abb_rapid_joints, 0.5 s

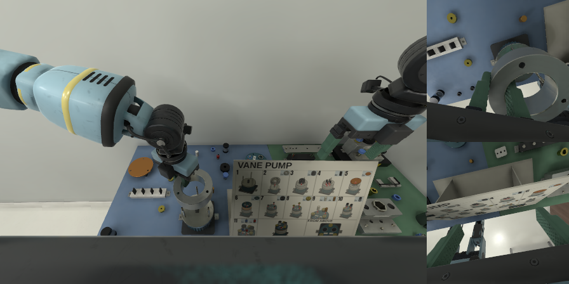R joints 113 70 -87 124 105 -102 55, 333 -326 336, -1 0 -100, 1 -100 0, 110. L joints 122 26 -119 122 -80 64 -121, 332 96 213, 0 0 -100, -50 -87 0, 23. Torso joints 515. Base. Head 0 46. Camera 95 0 621, 70 0 -72, 0 -100 0
T_ROB_R: MoveAbsJ [113.3,70.5,-87.0,124.2,104.6,-101.7,54.7], vmax, fine, tool0;
T_ROB_R: g_MoveTo 110.0;
T_ROB_L: MoveAbsJ [122.0,26.0,-118.8,122.4,-80.1,64.2,-121.1], vmax, fine, tool0;
T_ROB_L: g_MoveTo 22.9;
Set_torso [515.3];
Set_base [0.0,0.0,0.0];
Set_head [0.0,45.8];

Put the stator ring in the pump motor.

T_ROB_L: MoveAbsJ [119.9,25.2,-120.4,123.9,-83.3,61.7,-120.6], vmax, fine, tool0;
T_ROB_L: g_MoveTo 0.0;
Set_base [0.0,-0.2,0.0];
